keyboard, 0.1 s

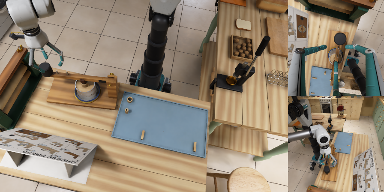R -366 799 579, 0 100 1, 48 -1 88, 74, tips 0 -44 199, 38 22 199, -38 22 200. Base. Camera 1079, 7 88 47, 100 -8 0

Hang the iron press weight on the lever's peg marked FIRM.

> d1
